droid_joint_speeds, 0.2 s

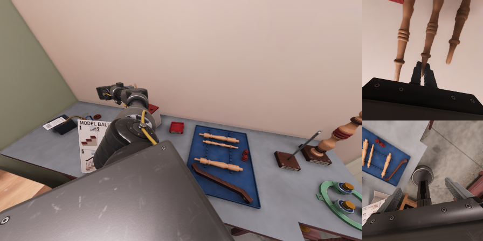R joints 139 14 -102 99 -84 47 173, 444 -109 565, 0 0 -100, 0 -100 0, 110. L joints 49 65 124 52 7 -91 75, 187 986 331, 83 50 -26, -52 86 0, 9. Torso joints 938. Base. Head 60 42. Camera 92 71 758, 37 64 -67, 87 -50 0

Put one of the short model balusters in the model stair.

[0.00, 0.01, 0.00, 0.00, 0.00, 0.00, 0.00, 0.00, -0.04, -0.01, 0.06, 0.00, 0.00, 0.01, -0.03, 1.00, 0.000, 0.000, 0.000, 0.00, 0.00, 0.00]
